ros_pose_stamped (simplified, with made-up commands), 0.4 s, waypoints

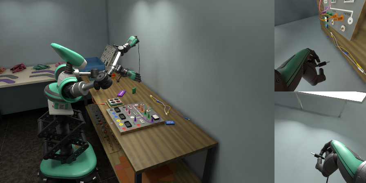R 688 -89 1360, 83 47 -30, 34 0 94, 1, tips 19 35 106, 19 56 108, 7 45 63, -10 43 56, -22 42 51. L 700 -141 1018, 90 1 -43, -1 100 -1, 12, tips 17 -28 106, 17 -65 108, 6 -44 74, -10 -40 66, -22 -39 59. Base. Camera -55 -1672 1667, 39 82 -41, 90 -43 0
right_pose: {position: {x: 0.6875, y: -0.0894, z: 1.3602}, orientation: {x: 0.463, y: 0.659, z: 0.535, w: 0.255}}
right_gripper: {position: 0.0009}
right_thumb: {thumb_x: 0.0186, thumb_y: 0.0346, thumb_z: 0.1059}
right_index: {index_x: 0.0186, index_y: 0.0559, index_z: 0.1075}
right_middle: {middle_x: 0.0068, middle_y: 0.0450, middle_z: 0.0629}
right_ring: {ring_x: -0.0099, ring_y: 0.0433, ring_z: 0.0556}
right_little: {little_x: -0.0219, little_y: 0.0419, little_z: 0.0507}
left_pose: {position: {x: 0.7004, y: -0.1412, z: 1.0184}, orientation: {x: -0.008, y: 0.845, z: 0.000, w: 0.535}}
left_gripper: {position: 0.0117}
left_thumb: {thumb_x: 0.0169, thumb_y: -0.0277, thumb_z: 0.1063}
left_index: {index_x: 0.0175, index_y: -0.0651, index_z: 0.1075}
left_middle: {middle_x: 0.0064, middle_y: -0.0437, middle_z: 0.0739}
left_ring: {ring_x: -0.0100, ring_y: -0.0401, ring_z: 0.0659}
left_little: {little_x: -0.0216, little_y: -0.0389, little_z: 0.0594}
base: {forward: 0.0000, left: 0.0000, turn_left: 0.000}

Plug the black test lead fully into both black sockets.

right_pose: {position: {x: 0.6874, y: -0.0894, z: 1.3603}, orientation: {x: 0.462, y: 0.659, z: 0.535, w: 0.255}}
right_gripper: {position: 0.0000}
right_thumb: {thumb_x: 0.0191, thumb_y: 0.0425, thumb_z: 0.1020}
right_index: {index_x: 0.0207, index_y: 0.0480, index_z: 0.1027}
right_middle: {middle_x: 0.0068, middle_y: 0.0448, middle_z: 0.0627}
right_ring: {ring_x: -0.0102, ring_y: 0.0436, ring_z: 0.0551}
right_little: {little_x: -0.0215, little_y: 0.0419, little_z: 0.0507}
left_pose: {position: {x: 0.7000, y: -0.1424, z: 1.0179}, orientation: {x: -0.008, y: 0.845, z: -0.001, w: 0.535}}
left_gripper: {position: 0.0125}
left_thumb: {thumb_x: 0.0169, thumb_y: -0.0280, thumb_z: 0.1060}
left_index: {index_x: 0.0168, index_y: -0.0664, index_z: 0.1080}
left_middle: {middle_x: 0.0064, middle_y: -0.0439, middle_z: 0.0741}
left_ring: {ring_x: -0.0099, ring_y: -0.0402, ring_z: 0.0658}
left_little: {little_x: -0.0212, little_y: -0.0385, little_z: 0.0591}
base: {forward: 0.0000, left: -0.0001, turn_left: 0.000}
